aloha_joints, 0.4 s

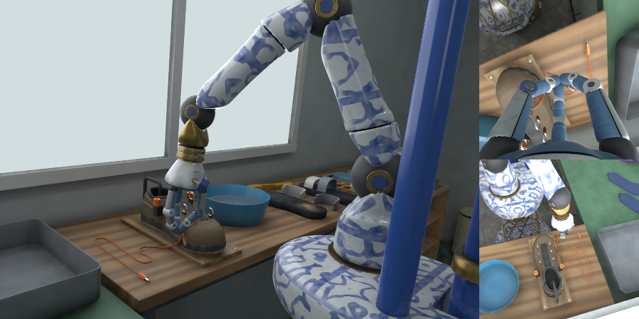R joints -24 19 9 120 4 37 -12, 389 233 96, 1 12 -99, 75 65 8, 1, tips 0 -6 147, 9 4 146, -8 4 147. Torso joints 500. Base. Camera -271 763 431, 67 -72 -20, -71 -69 9
[-0.412, 0.339, 0.163, 2.092, 0.075, 0.646, -0.211, 0.00, 0.000, -0.006, 0.147, 0.009, 0.004, 0.146, -0.008, 0.004, 0.147, 0.500, 0.000, 0.000, 0.000]

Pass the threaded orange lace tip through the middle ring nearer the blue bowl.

[-0.191, 0.302, 0.160, 2.108, 0.530, 0.713, -0.066, 0.00, 0.000, -0.001, 0.144, 0.002, 0.001, 0.143, 0.001, 0.000, 0.143, 0.500, 0.000, 0.000, 0.000]
